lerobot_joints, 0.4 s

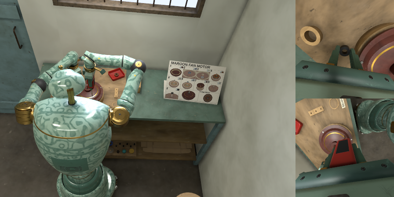R joints 118 23 -92 110 -106 108 -32, 405 -48 268, 0 0 -100, -100 9 0, 42. L joints 73 10 -55 65 99 -128 42, 591 97 88, 1 0 -100, -72 -70 0, 29. Torso joints 295. Base. Camera -699 -246 1547, 61 -10 -79, -2 -99 11
{"right_j1.pos": 118.3, "right_j2.pos": 22.6, "right_j3.pos": -92.2, "right_j4.pos": 109.7, "right_j5.pos": -106.1, "right_j6.pos": 107.9, "right_j7.pos": -32.5, "right_grip.pos": 38, "left_j1.pos": 72.7, "left_j2.pos": 10.1, "left_j3.pos": -55.4, "left_j4.pos": 64.9, "left_j5.pos": 98.5, "left_j6.pos": -127.7, "left_j7.pos": 42.3, "left_grip.pos": 26, "t1.pos": 295.0, "forward.pos": 0.0, "left.pos": 0.0, "turn_left.pos": 0.0}

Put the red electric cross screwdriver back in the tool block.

{"right_j1.pos": 118.2, "right_j2.pos": 34.3, "right_j3.pos": -96.4, "right_j4.pos": 105.8, "right_j5.pos": -109.1, "right_j6.pos": 109.6, "right_j7.pos": -25.4, "right_grip.pos": 29, "left_j1.pos": 80.6, "left_j2.pos": 11.3, "left_j3.pos": -63.5, "left_j4.pos": 79.8, "left_j5.pos": 119.4, "left_j6.pos": -137.8, "left_j7.pos": 67.2, "left_grip.pos": 0, "t1.pos": 295.1, "forward.pos": 0.0, "left.pos": 0.0, "turn_left.pos": 0.0}
